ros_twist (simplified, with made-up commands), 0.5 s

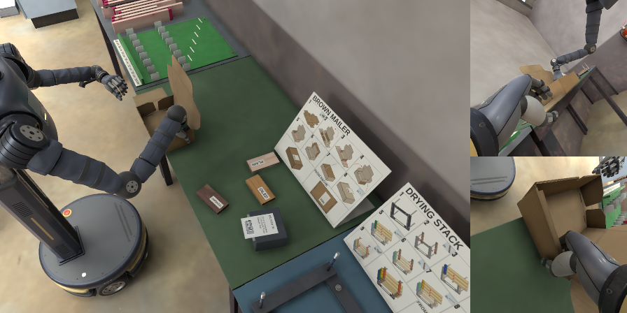R 580 -116 826, 43 -22 -88, -29 89 -36, 3, tips 21 43 122, 19 63 124, 4 58 124, -12 53 119, -24 60 108. L 407 305 821, 27 -80 -53, -16 51 -85, 35, tips 15 -22 125, 21 -72 126, 4 -72 125, -12 -72 122, -27 -74 109. Base. Camera 301 -1047 1933, 29 54 -79, 88 -48 0

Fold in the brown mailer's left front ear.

right_twist: {linear: {x: -0.014, y: 0.011, z: 0.015}, angular: {x: 0.05, y: -0.02, z: -0.20}}
right_gripper: {position: 0.012}
right_thumb: {thumb_x: 0.001, thumb_y: -0.029, thumb_z: 0.009}
right_index: {index_x: -0.002, index_y: 0.022, index_z: 0.002}
right_middle: {middle_x: 0.000, middle_y: 0.014, middle_z: 0.002}
right_ring: {ring_x: 0.001, ring_y: 0.012, ring_z: 0.000}
right_little: {little_x: 0.003, little_y: 0.012, little_z: -0.001}
left_twist: {linear: {x: 0.089, y: -0.103, z: 0.109}, angular: {x: 0.57, y: 0.13, z: -0.40}}
left_gripper: {position: 0.037}
left_thumb: {thumb_x: 0.000, thumb_y: 0.000, thumb_z: 0.000}
left_index: {index_x: 0.000, index_y: 0.000, index_z: 0.000}
left_middle: {middle_x: 0.000, middle_y: 0.000, middle_z: 0.000}
left_ring: {ring_x: 0.000, ring_y: 0.000, ring_z: 0.000}
left_little: {little_x: 0.000, little_y: 0.000, little_z: 0.000}
cmd_vel: {linear: {x: 0.000, y: 0.000}, angular: {z: 0.000}}
